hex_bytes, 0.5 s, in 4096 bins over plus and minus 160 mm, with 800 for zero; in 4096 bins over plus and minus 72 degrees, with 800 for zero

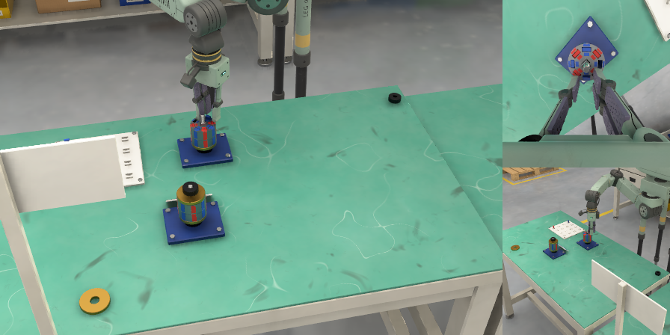R -100 983 1299, 0 100 0, -84 0 55, 23. Base. Camera 1088, 0 67 75, 100 0 0

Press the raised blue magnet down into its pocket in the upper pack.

8168B6774800800800CEA800800800
